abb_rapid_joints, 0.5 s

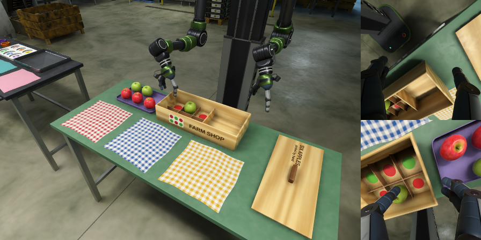R joints 7 1 101 40 -94 105, 484 -199 145, -1 1 -100, -28 -96 0, 84, tips 0 -51 145, 12 50 147, -12 50 147. L joints -2 -27 127 -30 -74 -130, 339 264 158, 0 0 -100, 69 72 0, 126, tips 0 75 145, 12 -74 147, -12 -74 147. Torso joints 816. Base. Camera 1309 396 772, -65 -41 -64, -53 85 0
T_ROB_R: MoveAbsJ [7.0,1.1,101.0,39.8,-93.8,104.9], vmax, fine, tool0;
T_ROB_R: g_MoveTo 84.2;
T_ROB_R: Set_thumb [0.0,-51.4,145.4];
T_ROB_R: Set_index [11.5,50.1,146.6];
T_ROB_R: Set_middle [-11.5,49.7,146.7];
T_ROB_L: MoveAbsJ [-2.4,-26.6,127.3,-30.3,-73.9,-130.0], vmax, fine, tool0;
T_ROB_L: g_MoveTo 126.1;
T_ROB_L: Set_thumb [0.0,75.2,145.4];
T_ROB_L: Set_index [11.5,-74.1,146.5];
T_ROB_L: Set_middle [-11.5,-74.1,146.5];
Set_torso [815.9];
Set_base [0.0,0.0,0.0];

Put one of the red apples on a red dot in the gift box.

T_ROB_R: MoveAbsJ [19.4,7.6,91.3,38.8,-89.8,104.4], vmax, fine, tool0;
T_ROB_R: g_MoveTo 87.4;
T_ROB_R: Set_thumb [0.0,-52.4,145.4];
T_ROB_R: Set_index [11.5,51.6,146.6];
T_ROB_R: Set_middle [-11.5,51.3,146.6];
T_ROB_L: MoveAbsJ [-2.4,-26.7,127.3,-30.3,-73.9,-130.0], vmax, fine, tool0;
